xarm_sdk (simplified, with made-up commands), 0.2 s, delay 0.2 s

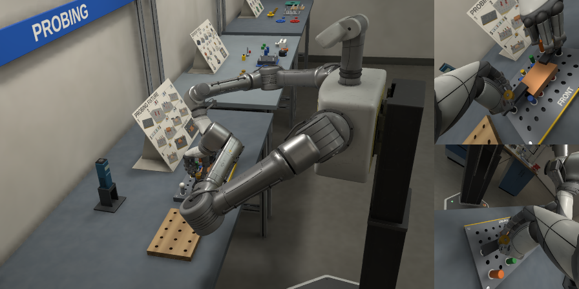R 596 -114 99, 0 0 -100, -74 67 0, 20, tips 15 32 134, 25 67 134, 7 68 134, -11 43 68. L 568 64 98, 0 0 -100, -98 21 0, 20, tips 16 -32 134, 25 -68 135, 6 -68 134, -11 -44 68. Base. Camera -111 1297 1000, 38 -79 -48, -91 -41 -5
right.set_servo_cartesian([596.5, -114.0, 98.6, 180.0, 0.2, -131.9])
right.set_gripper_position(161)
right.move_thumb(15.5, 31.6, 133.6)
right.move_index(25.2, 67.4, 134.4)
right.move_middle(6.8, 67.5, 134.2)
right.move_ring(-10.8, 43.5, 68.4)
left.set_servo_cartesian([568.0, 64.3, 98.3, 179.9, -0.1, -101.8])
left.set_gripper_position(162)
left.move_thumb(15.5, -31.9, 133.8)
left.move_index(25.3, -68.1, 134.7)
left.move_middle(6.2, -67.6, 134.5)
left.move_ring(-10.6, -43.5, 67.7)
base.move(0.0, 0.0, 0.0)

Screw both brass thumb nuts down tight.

right.set_servo_cartesian([596.0, -113.5, 98.7, 180.1, 0.0, -161.9])
right.set_gripper_position(38)
right.move_thumb(16.5, 45.0, 130.3)
right.move_index(24.3, 63.1, 133.5)
right.move_middle(6.7, 62.9, 132.6)
right.move_ring(-10.8, 44.0, 63.5)
left.set_servo_cartesian([568.2, 63.6, 98.2, 179.7, -0.1, -131.9])
left.set_gripper_position(40)
left.move_thumb(16.3, -45.5, 130.0)
left.move_index(24.4, -62.0, 133.0)
left.move_middle(6.1, -64.1, 133.2)
left.move_ring(-10.5, -44.5, 62.7)
